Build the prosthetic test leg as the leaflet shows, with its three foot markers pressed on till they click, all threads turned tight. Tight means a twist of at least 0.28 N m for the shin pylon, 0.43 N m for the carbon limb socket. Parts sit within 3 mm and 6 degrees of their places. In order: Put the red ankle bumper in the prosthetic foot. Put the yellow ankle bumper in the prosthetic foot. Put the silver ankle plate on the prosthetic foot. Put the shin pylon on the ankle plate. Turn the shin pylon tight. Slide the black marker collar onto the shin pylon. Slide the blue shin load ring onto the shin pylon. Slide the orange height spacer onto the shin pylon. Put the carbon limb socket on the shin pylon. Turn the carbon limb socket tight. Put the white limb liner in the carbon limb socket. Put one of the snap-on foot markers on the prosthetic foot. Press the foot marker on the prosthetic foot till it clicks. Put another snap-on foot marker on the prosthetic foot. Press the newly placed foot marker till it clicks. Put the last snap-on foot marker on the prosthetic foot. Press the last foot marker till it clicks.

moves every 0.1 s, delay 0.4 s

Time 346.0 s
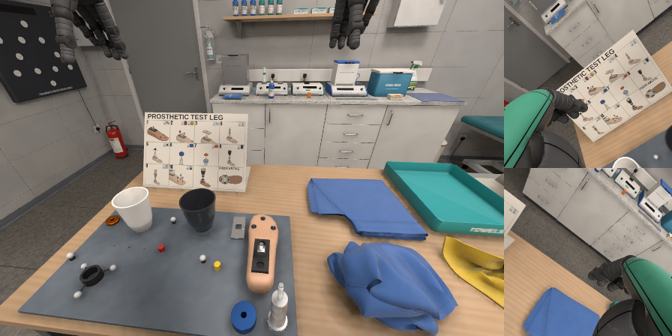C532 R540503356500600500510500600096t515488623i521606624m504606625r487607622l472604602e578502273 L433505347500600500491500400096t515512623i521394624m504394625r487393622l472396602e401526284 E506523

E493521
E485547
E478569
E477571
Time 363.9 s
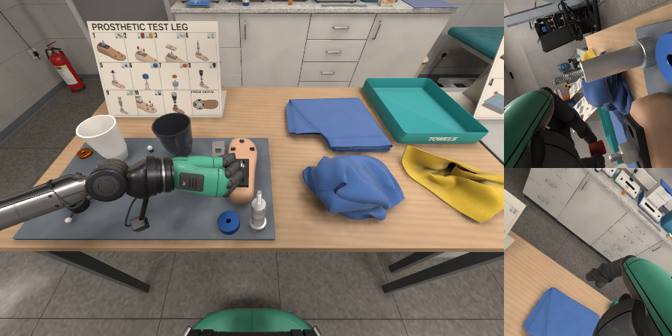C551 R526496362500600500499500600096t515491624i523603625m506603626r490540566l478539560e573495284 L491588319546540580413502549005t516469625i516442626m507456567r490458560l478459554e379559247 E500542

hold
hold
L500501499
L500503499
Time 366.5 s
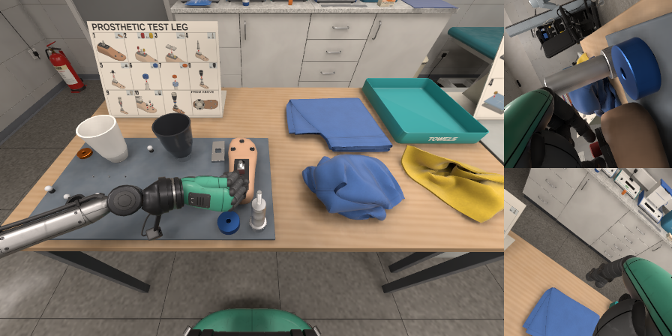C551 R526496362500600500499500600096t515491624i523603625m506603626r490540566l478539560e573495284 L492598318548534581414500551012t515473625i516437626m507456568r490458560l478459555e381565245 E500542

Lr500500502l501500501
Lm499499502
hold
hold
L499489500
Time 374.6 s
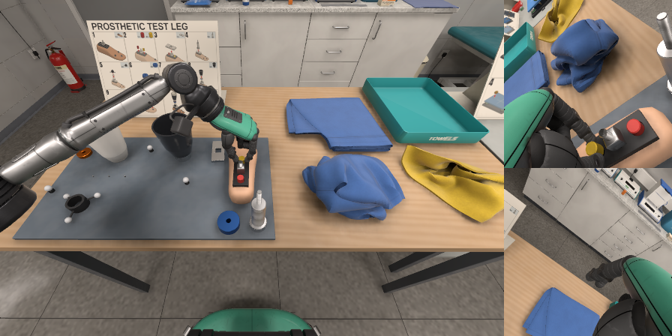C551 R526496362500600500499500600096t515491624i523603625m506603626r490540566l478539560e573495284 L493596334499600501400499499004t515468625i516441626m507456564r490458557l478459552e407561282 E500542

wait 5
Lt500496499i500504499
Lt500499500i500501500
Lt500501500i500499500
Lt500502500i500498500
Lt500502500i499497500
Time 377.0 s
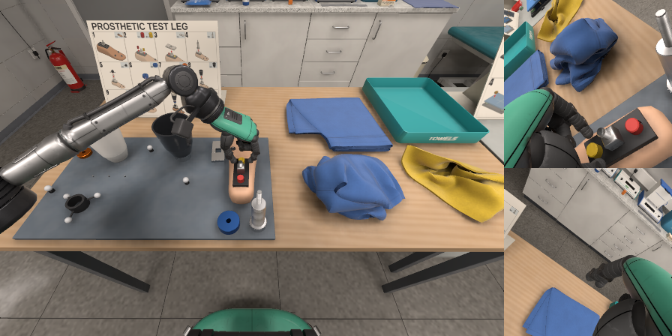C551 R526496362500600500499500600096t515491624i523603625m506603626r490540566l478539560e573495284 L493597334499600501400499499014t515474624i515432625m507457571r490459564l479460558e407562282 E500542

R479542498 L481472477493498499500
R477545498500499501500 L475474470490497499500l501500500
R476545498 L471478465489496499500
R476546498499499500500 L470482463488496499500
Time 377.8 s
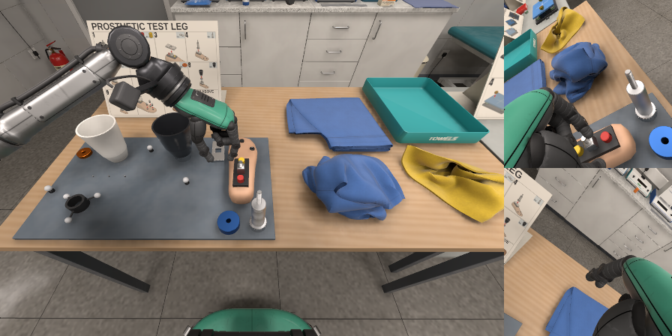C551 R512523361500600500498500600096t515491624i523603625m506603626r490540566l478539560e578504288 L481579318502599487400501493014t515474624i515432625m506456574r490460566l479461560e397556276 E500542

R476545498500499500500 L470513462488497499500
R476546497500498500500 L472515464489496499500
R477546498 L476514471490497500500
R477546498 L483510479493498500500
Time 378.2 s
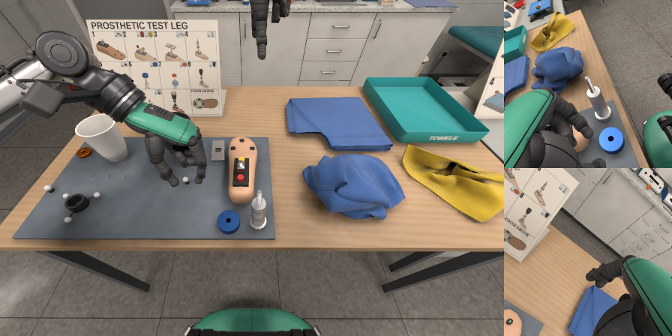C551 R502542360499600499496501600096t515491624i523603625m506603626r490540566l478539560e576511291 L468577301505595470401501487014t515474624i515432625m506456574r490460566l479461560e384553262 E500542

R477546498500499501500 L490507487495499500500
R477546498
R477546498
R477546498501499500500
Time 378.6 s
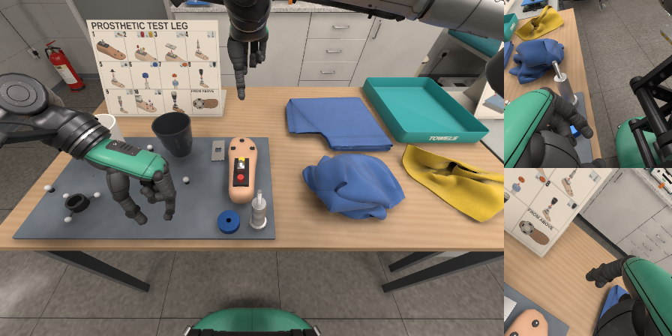C551 R492562359499600499495501600096t515491624i523603625m506603626r490540566l478539560e571519295 L457583287507590457402500482014t515474624i515432625m506456574r490460566l479461560e375546244 E500542

R477544498
R478542498500499501500
R482536498
R487526499
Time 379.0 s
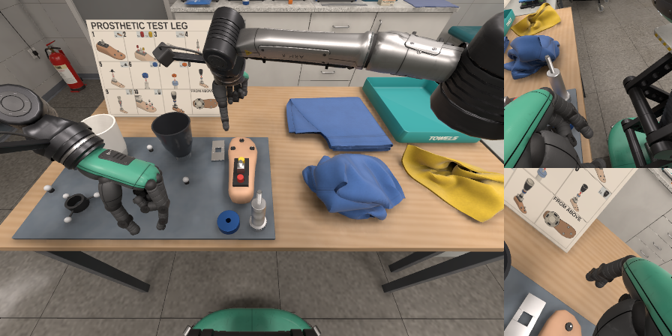C551 R482583358499600499493501600096t515491624i523603625m506603626r490540566l478539560e564527298 L455584284508589454402499482014t515474624i515432625m506456574r490460566l479461560e374544241 E500542

R492515499
hold
hold
hold
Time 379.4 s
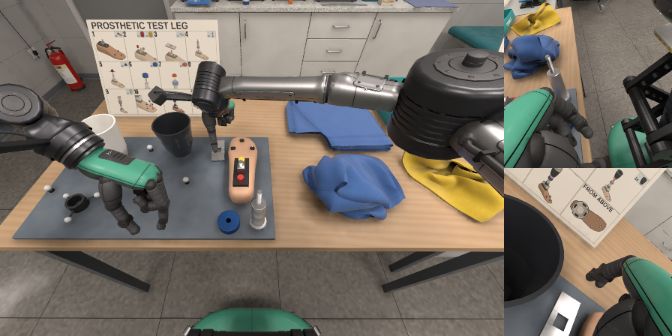C551 R473600357498600499492501600096t515491624i523603625m506603626r490540566l478539560e555536298 L455584284508589454402499482014t515474624i515432625m506456574r490460566l479461560e374544241 E500542

hold
R501507500501499499500
R502514500
R502517499
R501516500
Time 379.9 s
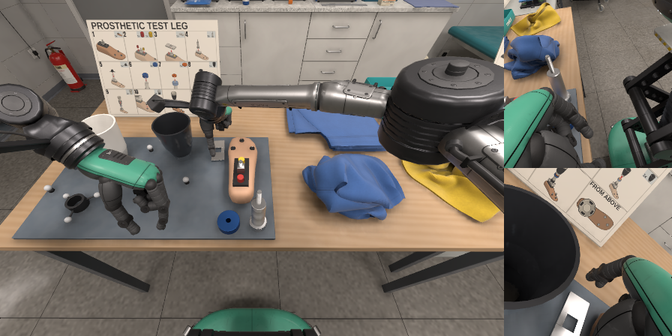C551 R472602357498600499492501600096t515491624i523603625m506603626r490540566l478539560e552538298 L455584284508589454402499482014t515474624i515432625m506456574r490460566l479461560e374544241 E500542

R501516500
R500513500
R500507500
hold
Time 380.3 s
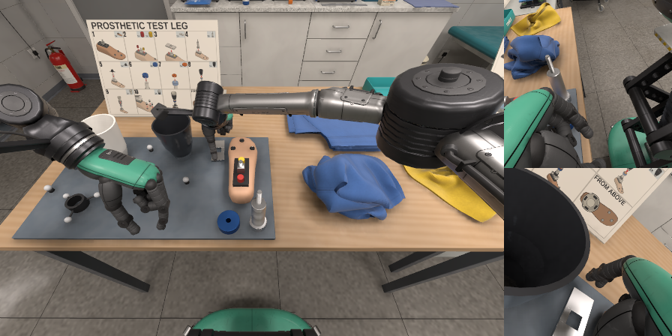C551 R472607357499600500491500600096t515491624i523603625m506603626r490540566l478539560e552540298 L455584284508589454402499482014t515474624i515432625m506456574r490460566l479461560e374544241 E500542

hold
hold
hold
R500500500
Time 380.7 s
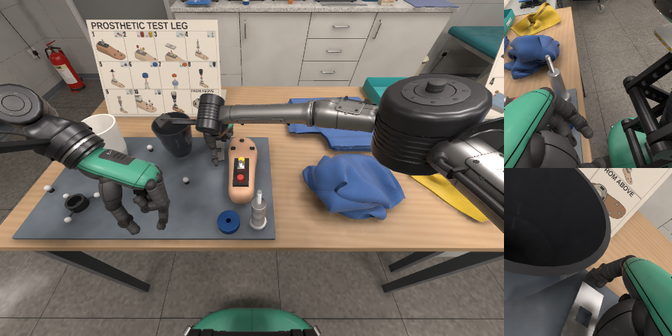C551 R472612357499600500491500600096t515491624i523603625m506603626r490540566l478539560e551543298 L455584284508589454402499482014t515474624i515432625m506456574r490460566l479461560e374544241 E500542

R500501500
hold
R500501500
R500501500
Rt500506501i500497500m500496500
R500501499t500506500
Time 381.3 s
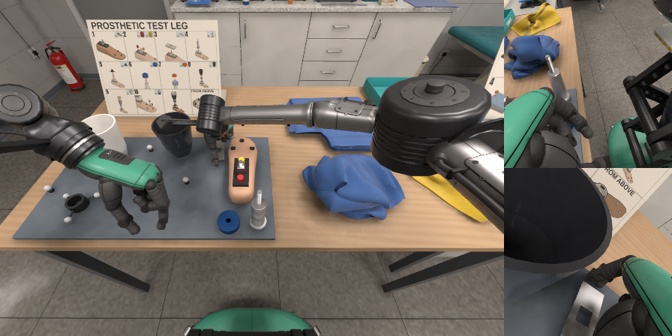C551 R473613357499600500491500600096t515491624i523603625m506603626r490540566l478539560e551543298 L455584284508589454402499482014t515474624i515432625m506456574r490460566l479461560e374544241 E500542

Rt500505500i500497500m500495500
Rt500503500i500496500m500495500
Rt500505500i500496500
Ri500496500m500495500
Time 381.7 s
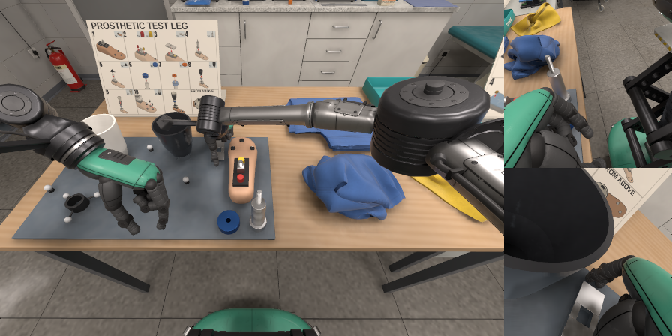C551 R473613358499600500491500600092t515494625i523600626m506602625r490540566l478539560e551543298 L455584284508589454402499482014t515474624i515432625m506456574r490460566l479461560e374544241 E500542

Rt500499500i500502500m500494500
hold
Rm500494501
R500501500m500494501
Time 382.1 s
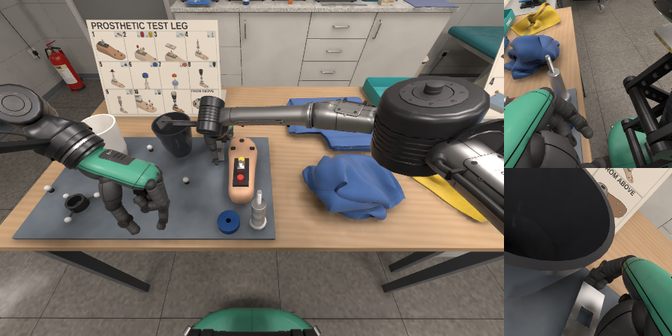C551 R472613357499600500491500600084t515499624i523596626m506600625r490540566l478539560e551543298 L455584284508589454402499482014t515474624i515432625m506456574r490460566l479461560e374544241 E500542

hold
Rm500495500
R500501499
Rm500495500
Rt500503500i500499500m500498500
Rt500509501i500496501m500495500r500500498l501500498
Rt500515501i500494501m500492500r500500497
Ri500494501m500491500r500500497l501500497
Ri500494501m500490500r500500497
Rm500489500r500500497l501500497
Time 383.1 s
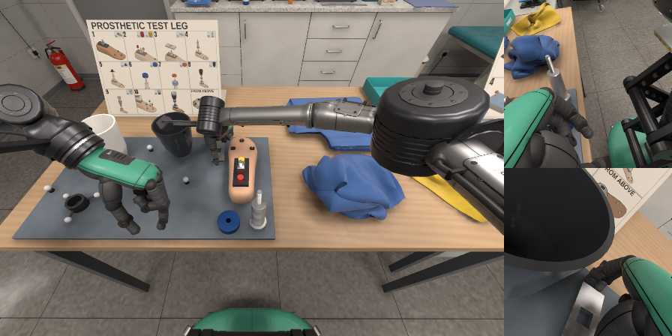C551 R472613358499600500491499600084t515498625i523598626m506596625r490540566l478539560e551543298 L455584284508589454402499482014t515474624i515432625m506456574r490460566l479461560e374544241 E500542

Rr500500497
Rr500500497l500500498
Rm500490500r500501497l500500498
R500498499 Lt500495500i500505500
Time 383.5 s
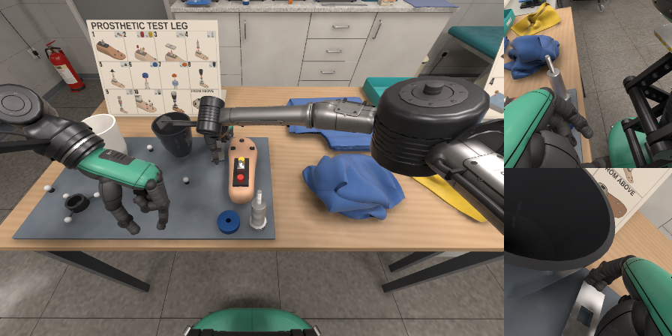C551 R472613358499600500491500600080t515501625i524596626m506596625r490540563l479539557e551543298 L455584284508589454402499482014t515474624i515432625m506456574r490460566l479461560e374544241 E500542

R500494499r500501498l500501498
R501488500 Lt500495500i500505500
R501482500 Lt500496500i501505500
R503475496t500513500r499501499l500501499 Lt500496500i501505500
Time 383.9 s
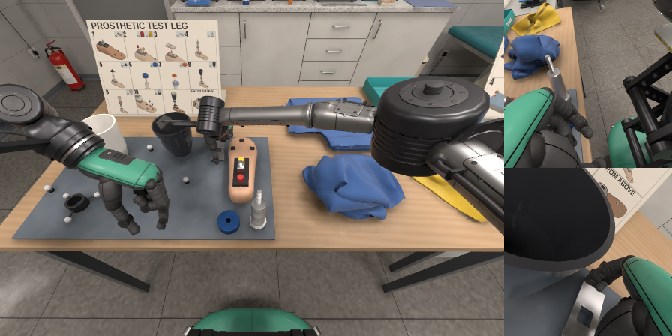C551 R472613358499600500491500600080t515501625i524596626m506596625r490540559l479539554e551543298 L455584284508589454402499482014t515474624i515432625m506456574r490460566l479461560e374544241 E500542

R507468488500501500500 Lt500495500i501505500
R511463481500502500500 Lt499495500i500505500
R514459477500502499500r500501499l500501500 Lt499495500i500505500
R516458474499502499500 Lt500495500i500505500
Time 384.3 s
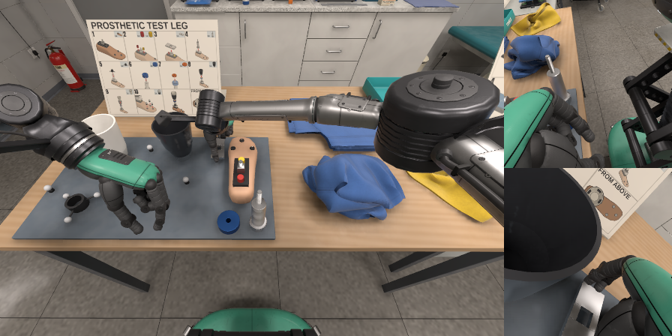C551 R473609357499600500491500600080t515501625i524595626m506595625r490541557l479540552e552541298 L455584284508589454402499482005t515468624i515438625m506456574r490460566l479461560e374544241 E500542

R517459471499503500500 Lt501495500i501505500
R520467467 Lt501496499i501505499m500500499
R523478461499502499500 Lt501492497i502509497m500500497r500500497l500500498
R524492460499502499500 Lt500494498i500506498l500500497
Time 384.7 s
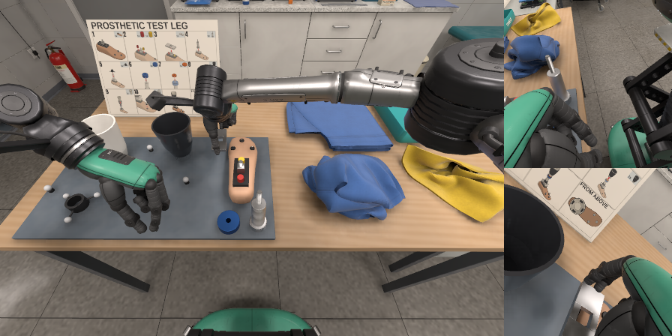C551 R477594350499600501493499600080t515500624i524595626m506595625r490542556l478541551e560532298 L455584284508589454402499482000t515462625i516445626m506456574r490460566l479461560e374544241 E500542

R522504464499502499500 Lt500495499i500501500m500500497r500500497
R516513474 Lt500496499m500500499r500499500l500499500
R507518487499501500500 Lt500495499m500500501l500500501
R502516496 Lt501493498i501505498m500500501
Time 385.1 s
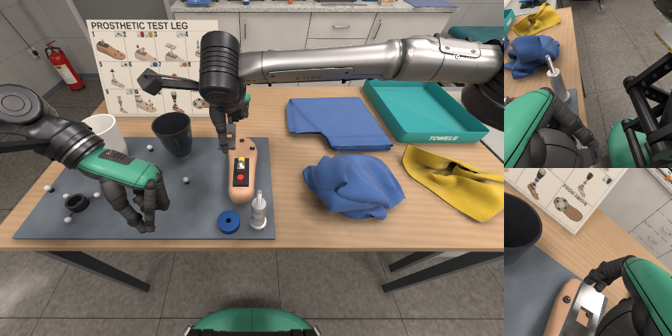C551 R486580336499600500497499600080t515500624i524595626m506595625r490543556l478542551e572525296 L455584284508589454402499482000t515460625i517450625m506456573r490460565l479461559e374544241 E500542

R500508499 Lm500500499r500500499l500500499
Lt500495498i500503499
Lt500498499i500499500m500501500r499500500l501500500
Li500498500m500500502r500500502l500500501
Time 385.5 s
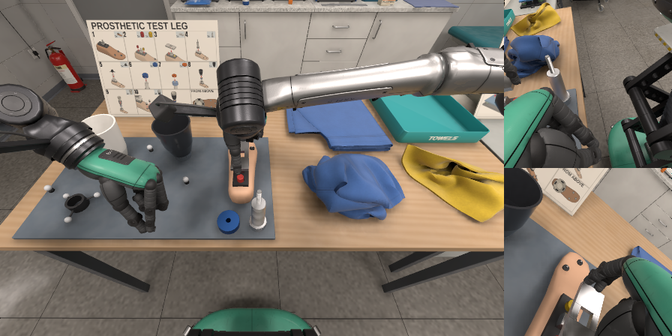C551 R492584325499600500499500600080t515500624i524595626m506595625r490543556l478542551e578526294 L455584284508589454402499482000t515460625i517448626m506456571r490459564l479460557e374544241 E500542

Li500499500m500500503r500500502l500500502
Rt501514501 Lr500500502
hold
hold
hold
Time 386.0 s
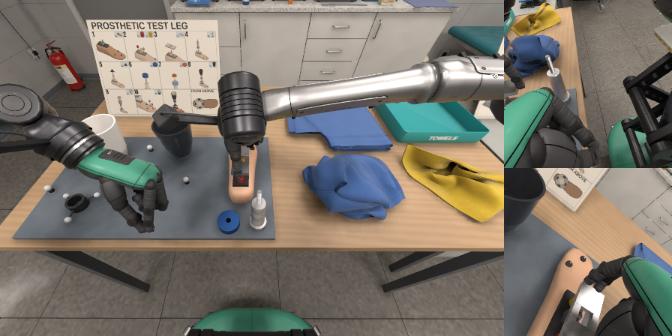C551 R492586325499600500499500600080t515500624i524595626m506595625r490543556l478542551e578526294 L455584284508589454402499482000t514461625i517450625m506457572r490460564l479461558e374544241 E500542

hold
hold
hold
hold
Li500498500
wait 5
R500501501
R499502503
R499503503
R499504501
R500505500t499514501
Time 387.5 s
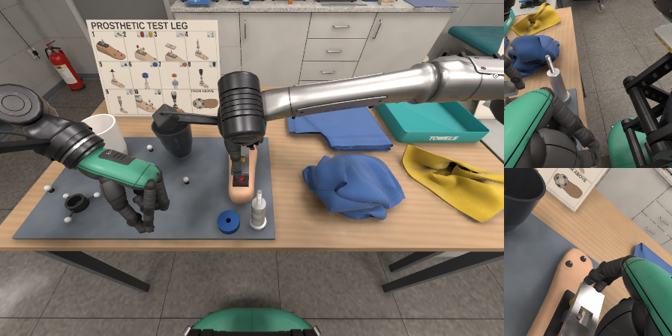C551 R492586325499600500499500600080t516501625i524595626m506595625r490543556l478542551e578526294 L455584284508589454402499482000t514461625i517450625m506456573r490460565l478461559e374544241 E500542

R500505500
R500504500
R500504499
R500504499
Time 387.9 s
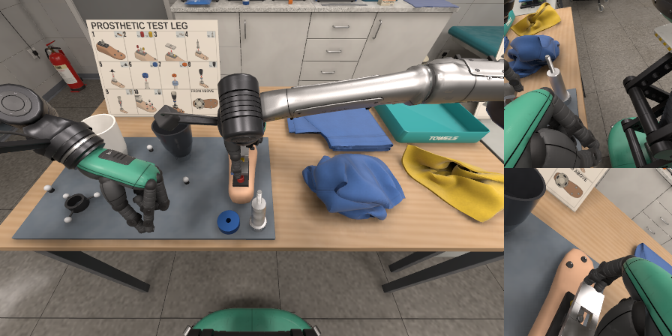C551 R492588326499600500499500600080t516501625i524595626m506595625r490543556l478542551e578527295 L455584284508589454402499482000t514461625i517450625m506456573r490460565l478461559e374544241 E500542

R500504500
R500504500
R500505500
R500505500
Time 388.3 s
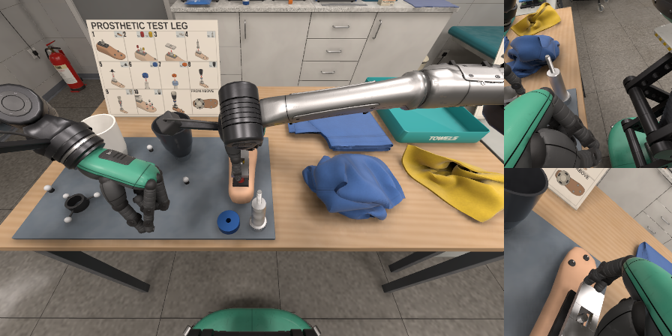C551 R492590326499600500499500600080t515501625i524595626m506595625r490543556l478542551e578528295 L455584284508589454402499482000t514461625i517450625m506456573r490460565l478461559e374544241 E500542

R500505500
hold
hold
hold
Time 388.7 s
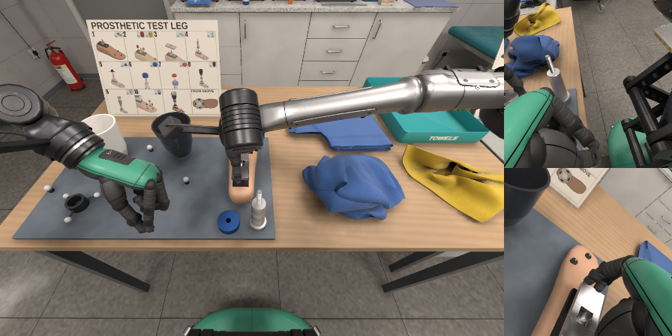C551 R492592326499600500499500600080t515501625i524595626m506595625r490543556l478542551e577529295 L455584284508589454402499482000t514461625i517450625m506456573r490460565l478461559e374544241 E500542

hold
R500500500t500513501i499496500m500492500
Rt500506500i500498500m500496500
Rt500499500i500501500m500501500
hold
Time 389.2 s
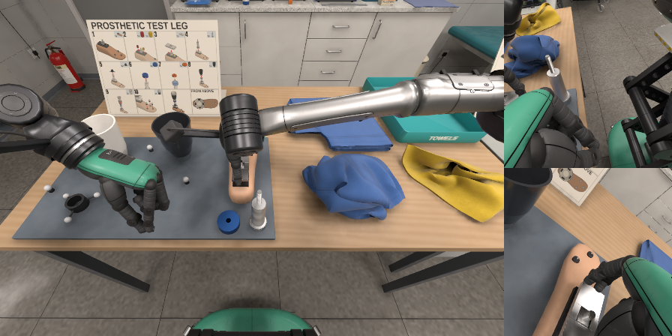C551 R492594326499600500499500600080t515500625i523595626m506595625r490543556l478542551e577530295 L455584284508589454402499482000t514461625i517450625m506456573r490460565l478461559e374544241 E500542

Rt500499500i500502500m500502500
Rt500498500i500502500m500502500
Rt500496500i500503500m500504500
Rt500496500m500505500r500499501l500499501
Rt500496500i500501500r500497503l500500503
Ri500501500r500498506l500499504
Rl501497504
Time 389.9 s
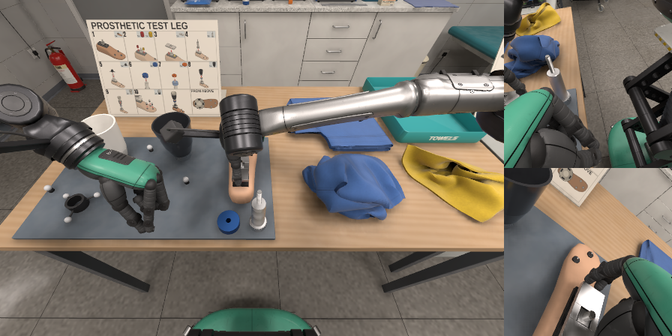C551 R492594326499600500499500600086t515497625i524598626m506598625r490543556l478542551e577530295 L455584284508589454402499482000t514461625i517450625m506456573r490460565l478461559e374544241 E500542

Ri500501500r500500503l501498504
Rr500500502l501499503
Rr500500502
Rr500500502l500500502
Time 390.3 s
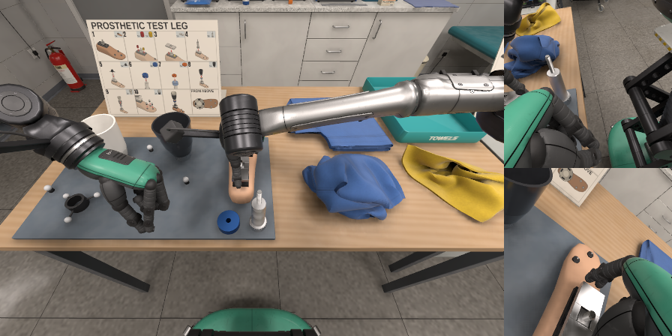C551 R492594326499600500499500600094t515492624i524601626m506602625r490540560l478541555e577530295 L455584284508589454402499482000t514461625i517450625m506456573r490460565l478461559e374544241 E500542

Rr500500502
Rr500500502
hold
hold
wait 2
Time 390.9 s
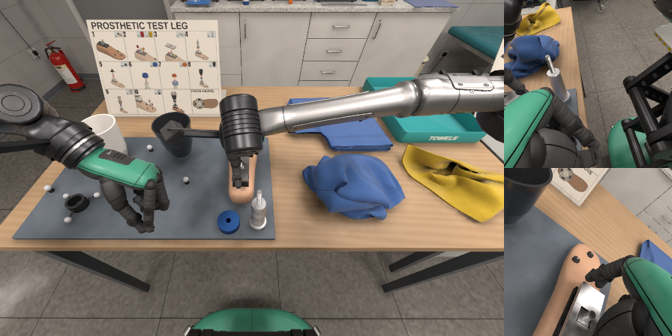C551 R492594326499600500499500600094t515492624i524601626m506602625r490540565l478539559e577530295 L455584284508589454402499482000t514461625i517450625m506456573r490460565l478461559e374544241 E500542

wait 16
Li500499500
hold
hold
Li500498500
hold
hold
hold
R500491499
R500481499t500502500m500497500
R501474495t500508500i500495500m500491500
R501472488t500511500i500491500m500488500
R500479474t500511500i500493499m500488500
R501487461t500510500i500496498m500488500
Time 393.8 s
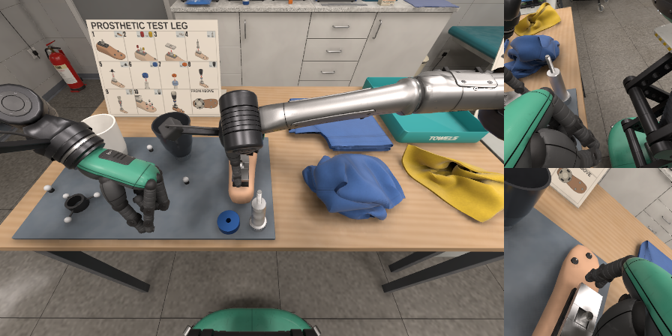C551 R492591326499600500499500600094t515493624i524601626m506602625r490540566l478539559e577529295 L455584284508589454402499482000t514461625i518450625m506456573r490460565l478461559e374544241 E500542

R502492454t500511500i500494499m500488500 Lt500497499
R505493455t500510500i500489500m500494500
R513491463499500499500t500503500i500489500m500495500
R522490474t500502500i500491500m500497500
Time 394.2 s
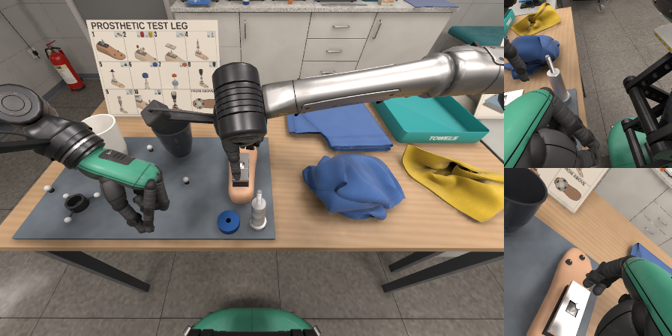C551 R492581318499600500499500600070t515505625i524592626m506588625r490540566l478539559e579524294 L455584284508589454402499482000t514461625i518450625m506456573r490460565l478461559e374544241 E500542

R522491485t500502500
R518493494t500503500i500497500
R510496499t500503500i500498500m500497500
Rt500501500i500499500m500499500
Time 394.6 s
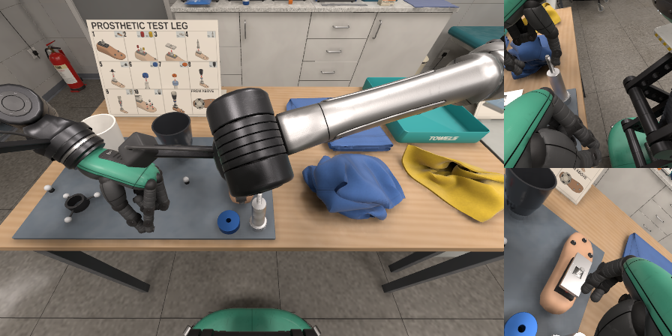C551 R497578301499600500499500600050t515514625i524580626m506578625r490540566l478539559e580522293 L455584284508589454402499482000t514461625i518450625m506456573r490460565l478461559e374544241 E500542

hold
Rm500501500
hold
hold
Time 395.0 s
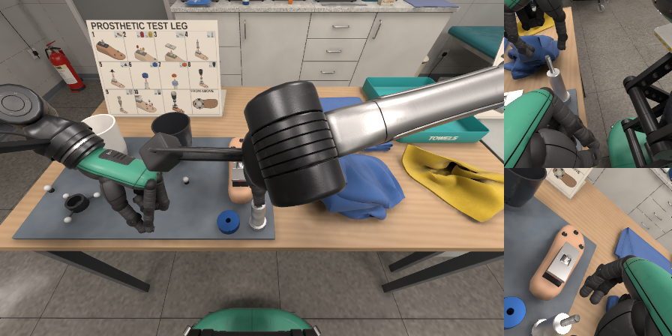C551 R503575298499600500499500600044t515517625i523576626m506575625r490540566l478539559e587521290 L455584284508589454402499482000t514461625i518450625m506456573r490460565l478461559e374544241 E500542

hold
hold
hold
hold
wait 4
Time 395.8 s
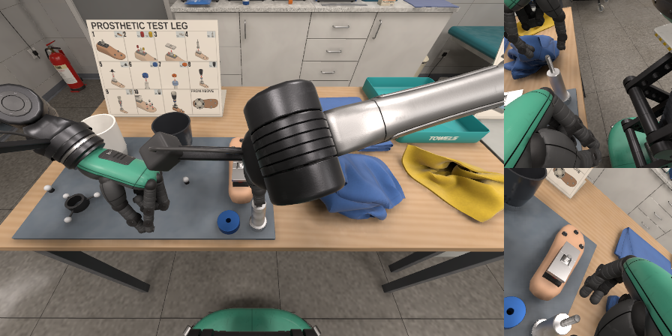C551 R503575298500600499499501600044t515517625i523576626m506576625r490540566l478539559e587521290 L455584284508589454402499482000t514461625i518450625m506456573r490460565l478461559e374544241 E500542

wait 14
R500509500
R500518500
R500521500
R500522500
R500522500
R500522500
R500520499
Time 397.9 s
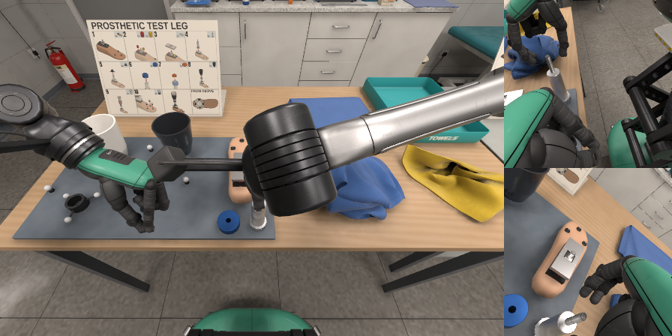C551 R503580298500600499499501600044t515517625i523576626m506576625r490540566l478539559e587522290 L455584284508589454402499482000t514461625i518450625m506456573r490460565l478461559e374544241 E500542

R500517499
R500510500
hold
hold
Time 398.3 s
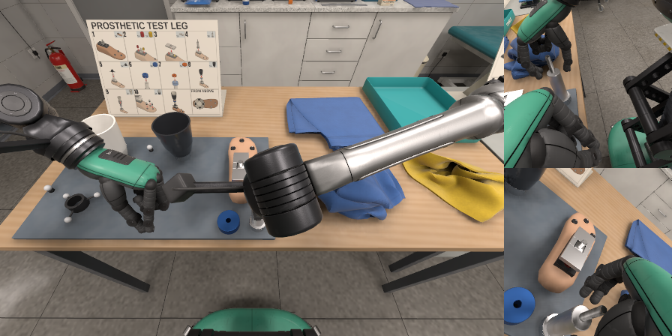C551 R503590298500600499499501600044t515517625i523576626m506576625r490540566l478539559e586527291 L455584284508589454402499482000t514461625i518450625m506456573r490460565l478461559e374544241 E500542

Rt500504500i500497500m500497500
Rt500506500i500494500m500495500
hold
Rt500505500i500494500m500495500
Rt500505500i500494500m500495500
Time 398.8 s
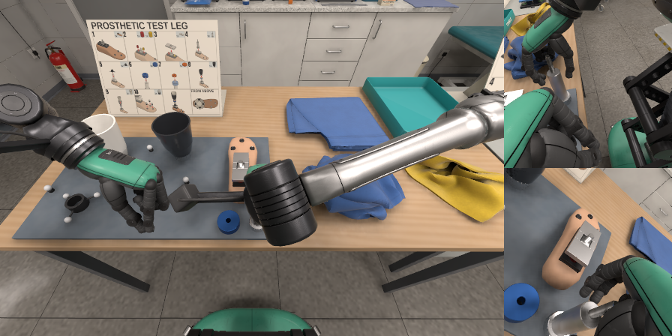C551 R503594298500600499499501600044t515517625i523576626m506576625r490540566l478539559e585529292 L455584284508589454402499482000t514461625i518450625m506456573r490460565l478461559e374544241 E500542

Rt500506500i500494500m500495500
Rt500506500i500494500m500495500
Rt500502500i500498500m500499500
Rt500511497i499495498m500496498r500500499l501500499
